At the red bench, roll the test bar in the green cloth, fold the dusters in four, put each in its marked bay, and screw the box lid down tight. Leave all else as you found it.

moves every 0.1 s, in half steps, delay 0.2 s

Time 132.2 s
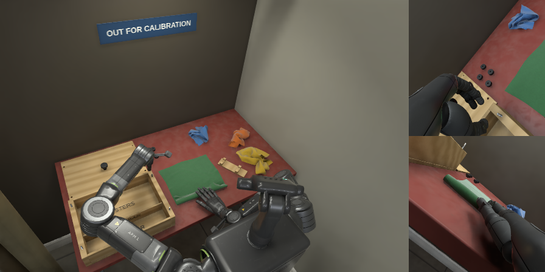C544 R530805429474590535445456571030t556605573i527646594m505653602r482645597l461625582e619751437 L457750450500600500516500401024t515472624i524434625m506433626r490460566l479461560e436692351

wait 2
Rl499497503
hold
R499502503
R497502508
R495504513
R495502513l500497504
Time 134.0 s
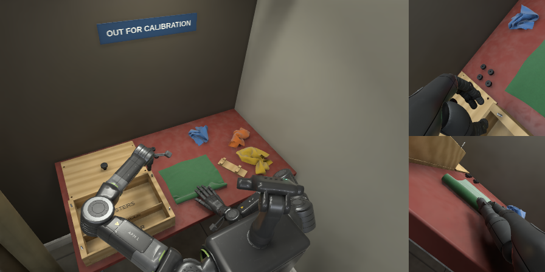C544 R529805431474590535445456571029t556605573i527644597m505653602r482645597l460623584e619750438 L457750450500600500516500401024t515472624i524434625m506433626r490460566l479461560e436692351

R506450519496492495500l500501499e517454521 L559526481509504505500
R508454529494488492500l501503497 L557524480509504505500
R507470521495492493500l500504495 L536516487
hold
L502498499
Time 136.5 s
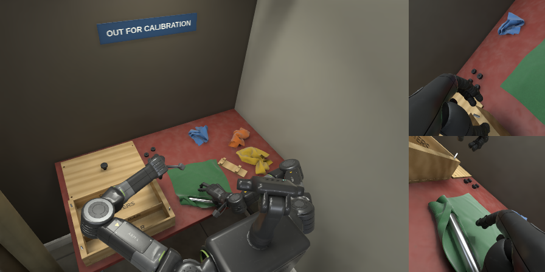C544 R529789435476594525440466572096t498470611i523602626m507605625r490540566l479539560e624737443 L470757446496600507513508401037t515479624i524427626m506427626r490460566l479461560e435695352

Rt518520514
Rt517519511
Rt514517508
Rt513514505
Rt511512504
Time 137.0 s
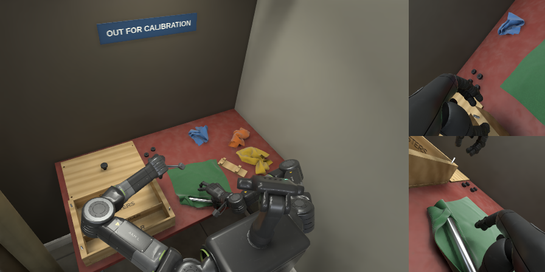C544 R528788435473592527440462571096t507484621i523598627m506602625r490540566l479539560e624738443 L470757446496600507513508401037t515479624i524427626m506427626r490460566l479461560e435695352

hold
hold
hold
Rt509496498
Rt518502498
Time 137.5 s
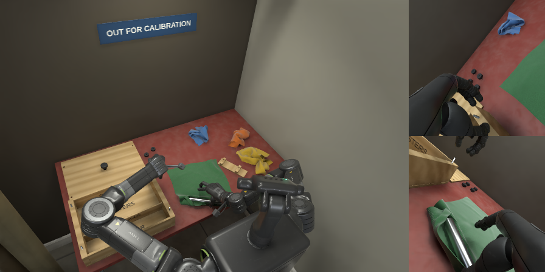C544 R528788435473593527440462571088t519497626i523598627m506602625r490540566l479539560e624738443 L470757446496600507513508401037t515479624i524427626m506427626r490460566l479461560e435695352

hold
Rt515502498
Rt513501497
Rt513502496
Rt512504495
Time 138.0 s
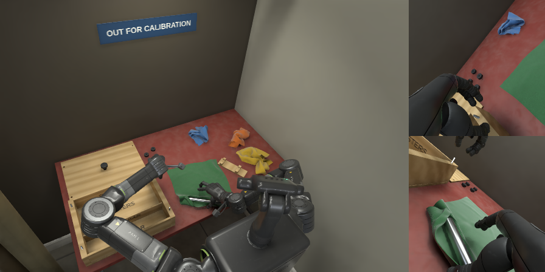C544 R528788436473592527440462571086t538499624i523598627m506602625r490540566l479539560e624738443 L470757447496600507513508401037t515479624i524427626m506427626r490460566l479461560e435695352

Rt502504498
Rt494502501
Rt491501502
Rt493500502
hold
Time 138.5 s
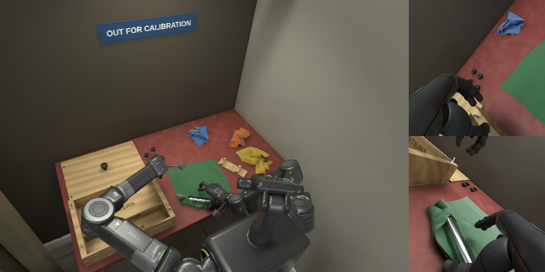C544 R528788436473592528440462571082t545503620i523598627m506602625r490540566l479539560e624738443 L470757447496600507513508401037t515479624i524427626m506427626r490460566l479461560e435695352

hold
hold
hold
R499498498
R498498496
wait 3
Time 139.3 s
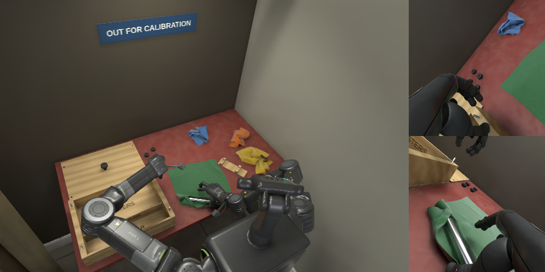C544 R527788435473592528440462571081t540503622i523598627m506602625r490540566l479539560e623738443 L470757447496600507513508401037t515479624i524427626m506427626r490460566l479461560e435695352

R502490499
R502482499
R502476499
R501470497
R499460498e496476510
R499454498
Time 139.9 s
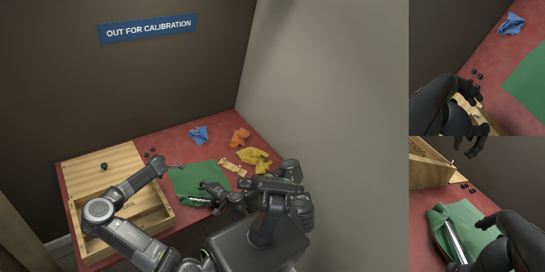C544 R528785435473592528441462571081t540503622i523598627m506602625r490540566l479539560e624737443 L470757447496600507513508401037t515479624i524427626m506427626r490460566l479461560e435695352

R500452500
R501454497
R501468497
hold
hold
